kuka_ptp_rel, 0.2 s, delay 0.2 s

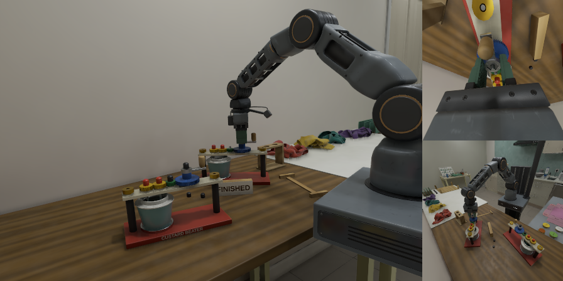R joints 9 42 79 0 59 132, 596 -89 165, 0 0 -100, -63 78 0, 28. Torso joints 576. Base. Camera -54 691 365, 71 -68 -19, -70 -71 -6

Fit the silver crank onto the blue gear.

PTP_REL {A1 1.26, A2 -2.11, A3 3.80, A4 4.61, A5 -5.31, A6 -3.88}
GRIP(16.8)
